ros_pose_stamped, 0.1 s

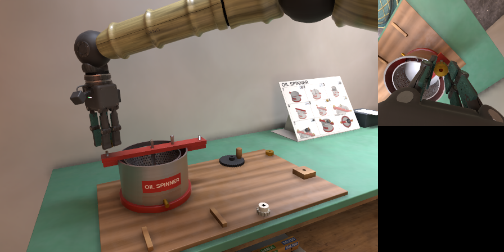R 942 -9 205, 0 0 -100, 97 24 0, 29. Camera 300 163 410, 79 -54 -28, -58 -82 -5
pose: {position: {x: 0.9418, y: -0.0091, z: 0.2048}, orientation: {x: 0.616, y: 0.787, z: -0.001, w: 0.000}}
gripper: {position: 0.0289}

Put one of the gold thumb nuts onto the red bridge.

pose: {position: {x: 0.9389, y: -0.0042, z: 0.2034}, orientation: {x: 0.616, y: 0.788, z: 0.000, w: -0.001}}
gripper: {position: 0.0177}
